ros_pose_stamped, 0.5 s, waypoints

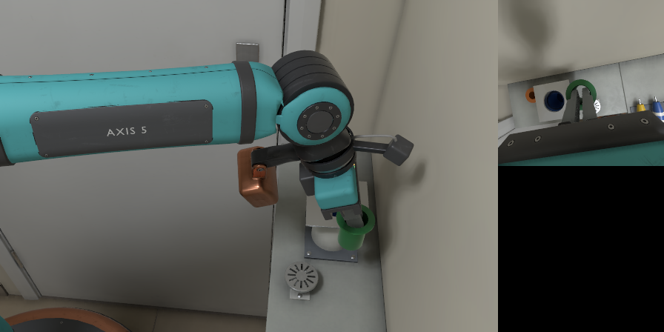R 591 -228 171, 30 -22 -93, -59 -81 0, 7. Camera 240 -509 739, 36 57 -74, 85 -53 0
pose: {position: {x: 0.5909, y: -0.2277, z: 0.1710}, orientation: {x: 0.934, y: -0.304, z: 0.179, w: 0.060}}
gripper: {position: 0.0070}

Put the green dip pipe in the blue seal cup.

pose: {position: {x: 0.6284, y: -0.1547, z: 0.1675}, orientation: {x: 0.934, y: -0.303, z: 0.180, w: 0.059}}
gripper: {position: 0.0110}
